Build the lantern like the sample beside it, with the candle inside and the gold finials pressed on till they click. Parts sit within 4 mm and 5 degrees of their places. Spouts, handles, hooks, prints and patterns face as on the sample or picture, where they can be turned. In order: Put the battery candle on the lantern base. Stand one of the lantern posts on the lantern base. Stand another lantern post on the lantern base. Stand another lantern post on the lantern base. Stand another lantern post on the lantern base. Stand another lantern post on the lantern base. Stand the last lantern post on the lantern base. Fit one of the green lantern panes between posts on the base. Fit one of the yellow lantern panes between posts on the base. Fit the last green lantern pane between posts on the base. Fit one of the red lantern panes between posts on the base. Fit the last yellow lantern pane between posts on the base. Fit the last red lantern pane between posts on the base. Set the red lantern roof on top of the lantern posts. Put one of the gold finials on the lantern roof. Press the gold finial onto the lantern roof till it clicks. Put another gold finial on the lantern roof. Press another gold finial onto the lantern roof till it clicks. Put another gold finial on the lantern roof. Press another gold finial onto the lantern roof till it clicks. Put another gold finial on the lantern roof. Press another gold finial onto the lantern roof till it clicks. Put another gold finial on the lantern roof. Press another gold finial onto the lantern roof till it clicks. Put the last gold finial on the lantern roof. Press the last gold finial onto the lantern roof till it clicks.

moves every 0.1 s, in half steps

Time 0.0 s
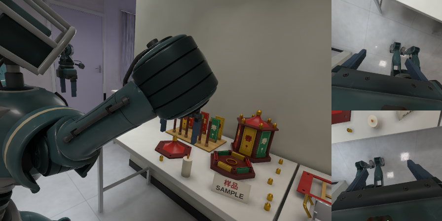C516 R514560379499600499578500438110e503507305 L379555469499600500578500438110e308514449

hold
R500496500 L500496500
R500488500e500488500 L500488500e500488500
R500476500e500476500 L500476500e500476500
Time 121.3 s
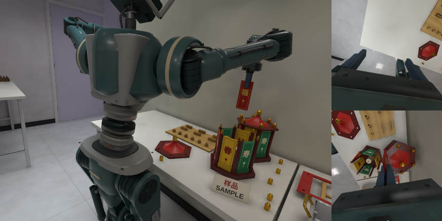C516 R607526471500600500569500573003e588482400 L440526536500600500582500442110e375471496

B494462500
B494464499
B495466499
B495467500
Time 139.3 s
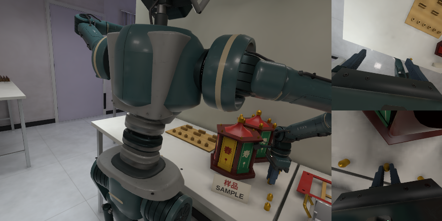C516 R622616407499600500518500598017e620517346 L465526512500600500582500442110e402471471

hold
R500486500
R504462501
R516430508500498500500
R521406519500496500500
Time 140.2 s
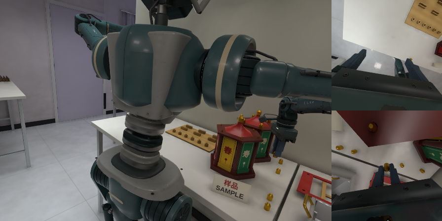C516 R624585416499600500513500599017e620508344 L465526512500600500582500442110e402471471

R460394560498492499500
R451400561498492499500
R443406563500492500500
R435412564500492500500
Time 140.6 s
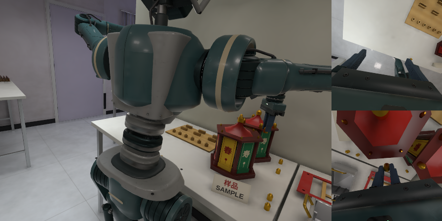C516 R614563429500600500507500600017e621501354 L465526512500600500582500442110e402471471

R423424564499492502500
R410438562499494502500e490464575
R399460557500494500500e485468579
R390482551500492500500e482476577
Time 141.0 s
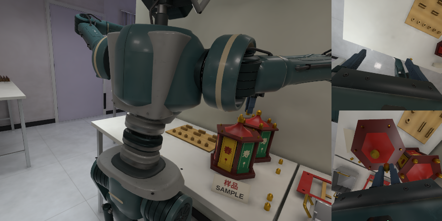C516 R596550441500600499502501600017e619493370 L465526512500600500582500442110e402471471

R389512543502492501500
R399534535
R429548522500498500500
R462550510
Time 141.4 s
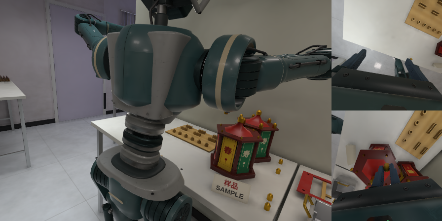C516 R575555448501600499499501600017e614494385 L465526512500600500582500442110e402471471

R488538504
R497522501
R500510500
hold
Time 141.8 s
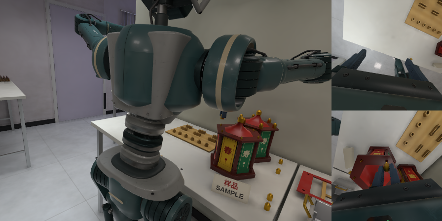C516 R574561449500600499498501600017e614496387 L465526512500600500582500442110e402471471

hold
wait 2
R502514501501500503500
R502528501
R501536498
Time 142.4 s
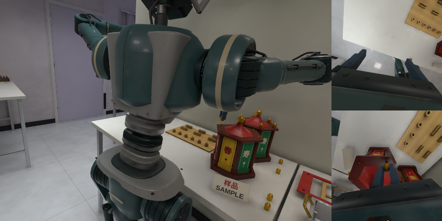C516 R574564449499600499498501600017e614498386 L465526512500600500582500442110e402471471

R500532500
R500526500
R500520500
R500512500
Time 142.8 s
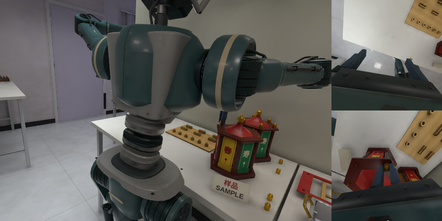C516 R574569449499600500498500600017e614501387 L465526512500600500582500442110e402471471

hold
hold
R500504500499500502510
R500502500500500500509
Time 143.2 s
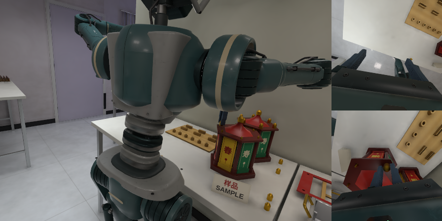C516 R574570449499600499498501600026e614501387 L465526512500600500582500442110e402471471

R500500500500500500500
R498496499
R501484498501500498500
R503472499501500498490
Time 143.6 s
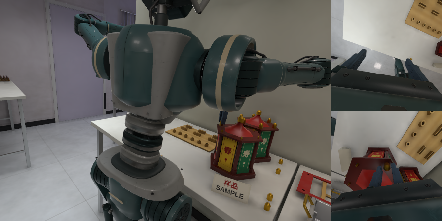C516 R574567449500600500498500600022e614501387 L465526512500600500582500442110e402471471

R503468499
R501472498500500500483
R500482500
R500492500
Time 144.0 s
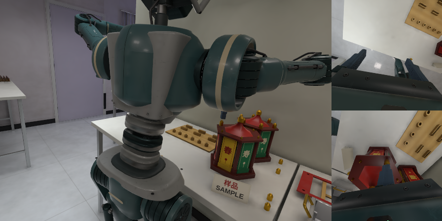C516 R574563449500600500498500600000e615498386 L465526512500600500582500442110e402471471

R500500500
R500506500
R500514500
R500520500
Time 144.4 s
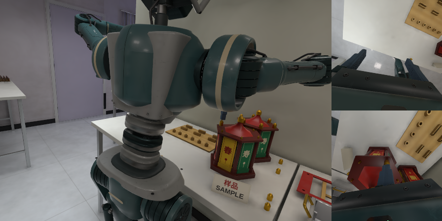C516 R574564449500600500498500600000e615499386 L465526512500600500582500442110e402471471

R501524498
R501526498
R502532497
R502536497
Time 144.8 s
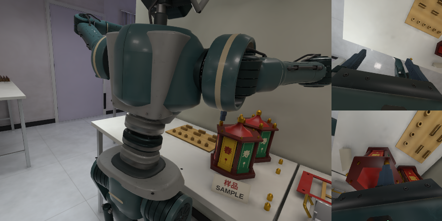C516 R574565449500600502498498600000e615499386 L465526511500600500582500442110e402471471

R503538495
R503538495
hold
R503538495496500499500
hold
R503534495
R503520495
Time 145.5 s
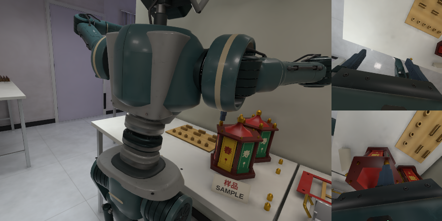C516 R574565449500600502498498600000e615500386 L465526511500600500582500442110e402471471

R502500494494500501540e498492503
R490470493497498501500e497476501
R468444493499496502500
R430456486500488507500
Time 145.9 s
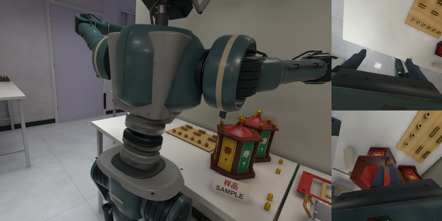C516 R571559448499600500497500600020e614496386 L465526512500600500582500442110e402471471

R397490481500480514500
R385528478498476521500
R386552479495474521500
R391568479495472521500
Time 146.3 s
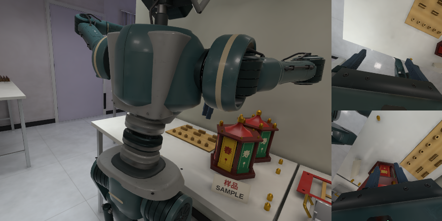C516 R549563443487599497481500598040e611500393 L465526512500600500582500442110e402471471

R396574483495470521500
R399578482493470522500
R402576484493472522500
R401578486493472522500
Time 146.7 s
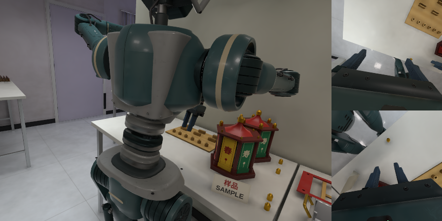C516 R527579439474596488460500592040e603513404 L465526512500600500582500442110e402471471

R404578488491472520500
R411580488492476516500
R425578490494480513500
R451570494497488508500e458546520
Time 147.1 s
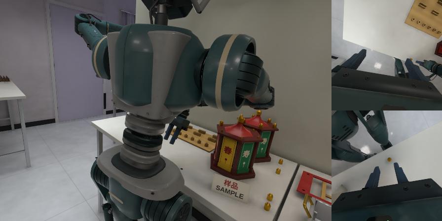C516 R509595436466591477444500583040e591528412 L465526512500600500582500442110e402471471

R475558498499496504500e474530509
R493538500e489518502
R497520501500500500500
hold
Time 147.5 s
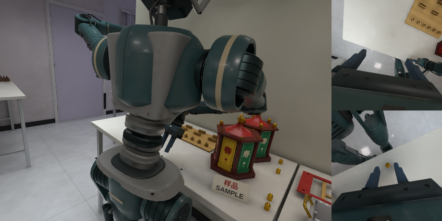C516 R505604435464590475443500582040e588533413 L465526512500600500582500442110e402471471

hold
R502500501
hold
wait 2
R500514500
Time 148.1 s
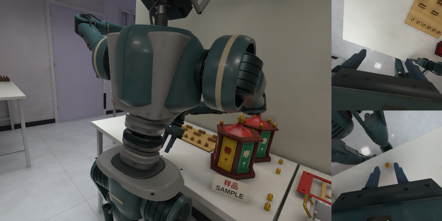C516 R505604436465590475443500582040e587533413 L465526512500600500582500442110e402471471

R499530497
R496546495
R492550494497502501460
R493538496
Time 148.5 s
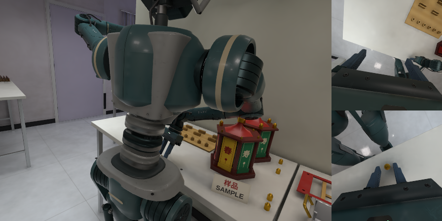C516 R504614435464590474443501582030e585537413 L465526512500600500582500442110e402471471

R497522498500500500500
R498510499
hold
hold
R501484498
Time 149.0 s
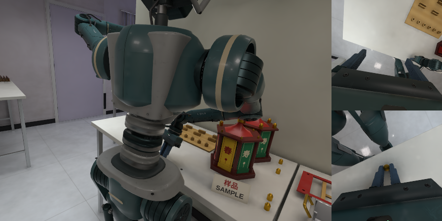C516 R504615435464590475443501582017e584539412 L465526512500600500582500442110e402471471

R508460498
R531430497
R558410493500502500500
R577400489
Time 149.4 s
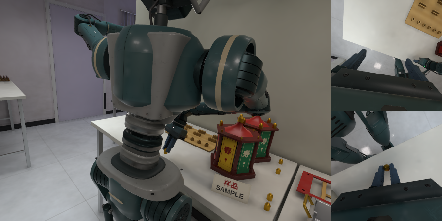C516 R510602434464590475444500583017e592531410 L465526512500600500582500442110e402471471

R587396486500502500500
R588394485
R588394485497502501500
R588394485497504501500
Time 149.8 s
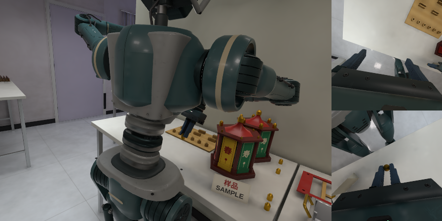C516 R529580431464590476445500584017e607517399 L465526512500600500582500442110e402471471

R588396485
R591402484500502500500
R598410484500502500500
R608432486497502501500
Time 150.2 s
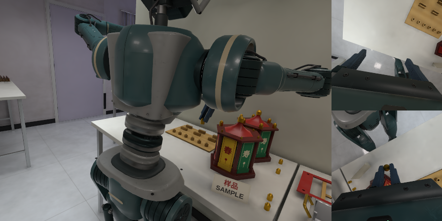C516 R548559429463590477447500585017e616506383 L465526512500600500582500442110e402471471

R614458488497502501500
R592500492
R558532496
R524538500
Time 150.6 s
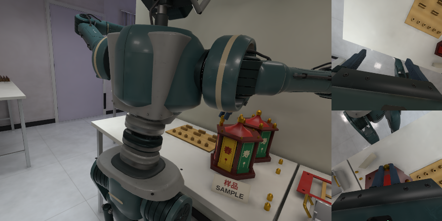C516 R567557427462590477448500585017e619506372 L465526512500600500582500442110e402471471

R508524503
R502512501
hold
hold
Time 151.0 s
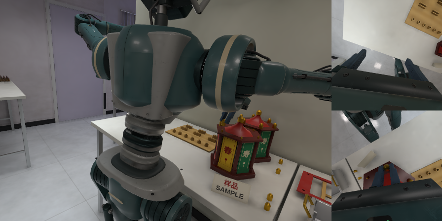C516 R568560427463590477448501585017e619507372 L465526512500600500582500442110e402471471

hold
hold
R501514503
R501528506e499504504
R499534504
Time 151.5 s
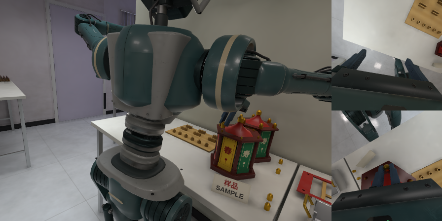C516 R568564428463590477448501585017e619508372 L465526512500600500582500442110e402471471

R501532503
R500526500501500498500
R500520500
hold
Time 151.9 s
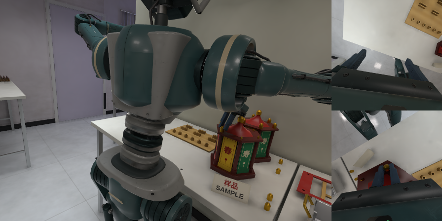C516 R568568428463590477448501585017e619510373 L465526512500600500582500442110e402471471

R500508500
hold
hold
R500506500500500500510
R500504500500500500509
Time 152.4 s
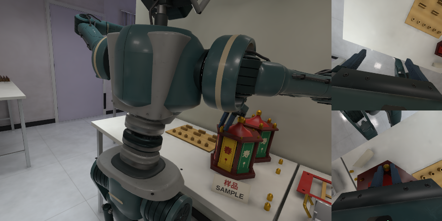C516 R568569428463590477448501585026e619510373 L465526512500600500582500442110e402471471

hold
R500494500
R500480500
R500466500502500497500
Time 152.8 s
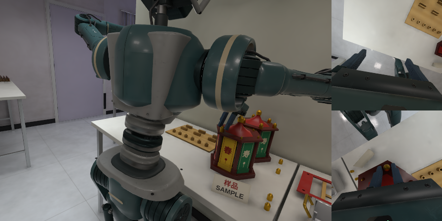C516 R568566428463590477448501585026e619509373 L465526512500600500582500442110e402471471

R500470500512500479500
R503482499523502462500
R503492499527502456500
R503496502526500457500
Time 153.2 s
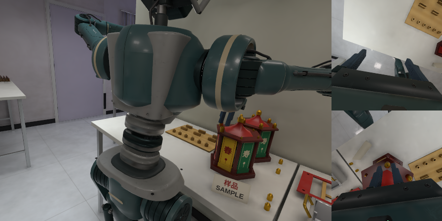C516 R569563428487599493449500586026e620504371 L465526512500600500582500442110e402471471

R502498504519500469500
R502498501511500481474
hold
hold
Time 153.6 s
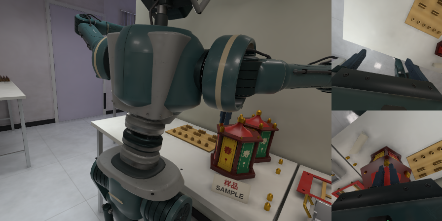C516 R569562428500600500448500586011e619501372 L465526512500600500582500442110e402471471

R500500500500500500500
hold
hold
hold
R500504500
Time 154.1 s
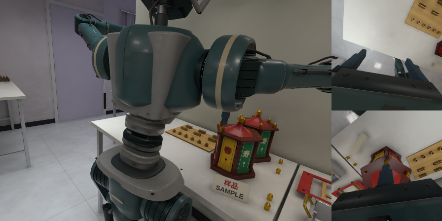C516 R569562428500600500448500586000e619501372 L465526512500600500582500442110e402471471

R500508500
R500514500
R500520500
R501524498
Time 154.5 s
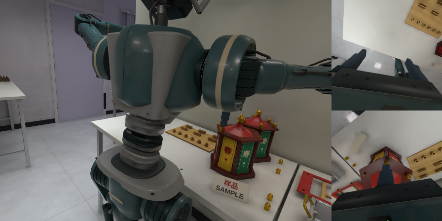C516 R569565429500600501448499586000e619502373 L465526512500600500582500442110e402471471

R501528496
R502534497
R502538497
R503540495
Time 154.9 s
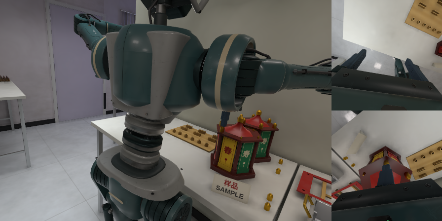C516 R569565429500600502448498586000e619503372 L465526511500600500582500442110e402471471

R502540494
hold
hold
R502520494e499500502
R504496491494500501540 Le500498500
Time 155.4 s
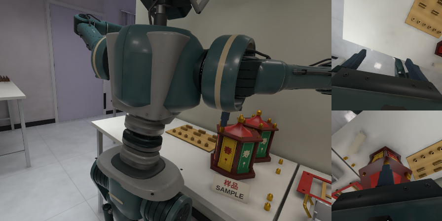C516 R569565428500600501448499586000e619502372 L465526512500600500582500442110e402472470

R513466477
R525444459
R545464427501498498500
R562500402
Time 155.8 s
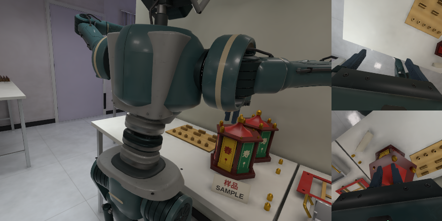C516 R574557420500600500448500585029e621498360 L465526512500600500582500442110e402471471

R569538395500496500500
R564562398
R557578406498496499500
R553584408498496499500
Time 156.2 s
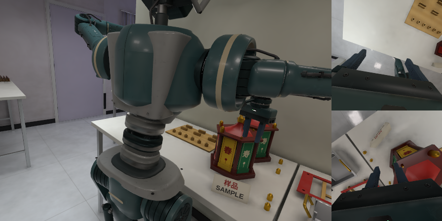C516 R588569399500600501446499584040e617506330 L465526512500600500582500442110e402471471

R546590408
R537592409500496500500
R528594413
R522594418
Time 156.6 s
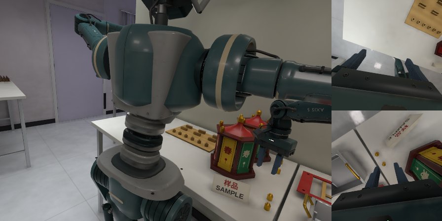C516 R596588380499600500444499583040e607507310 L465526512500600500582500442110e402471471

R513586441499498497500
R505570467
R502546489500500500500
R502526497
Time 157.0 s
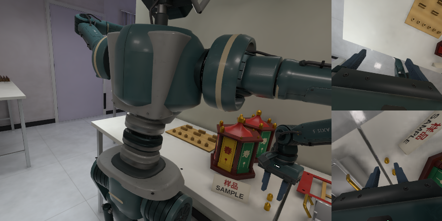C516 R598603371500600500443500582040e605507308 L465526512500600500582500442110e402471471

R500510500
hold
hold
hold
hold
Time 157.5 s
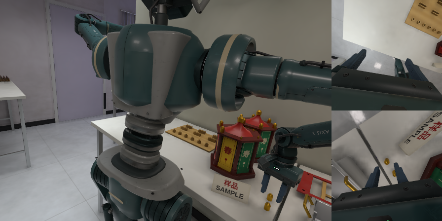C516 R598604371500600500443500582040e606508309 L465526512500600500582500442110e402471471

R502514501
R503530502
R502544501498500499500
R502548501498500499460
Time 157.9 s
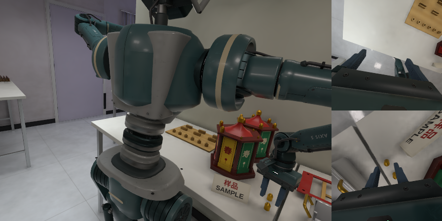C516 R599610371500600500443500582040e608509312 L465526512500600500582500442110e402471471

R502538501
R500522500
R500510500
hold
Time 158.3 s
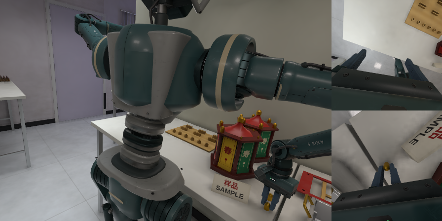C516 R599615372501600500443501582017e611511316 L465526512500600500582500442110e402471471

hold
hold
R499482502
R497458508
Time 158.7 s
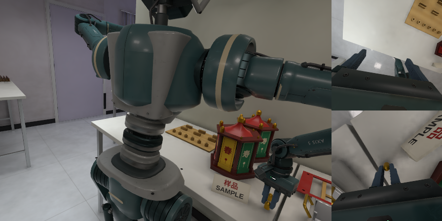C516 R599612372500600499443501582017e610511315 L465526512500600500582500442110e402471471

R494426527
R490402547500502500500
R489388560
R485382565499504502500
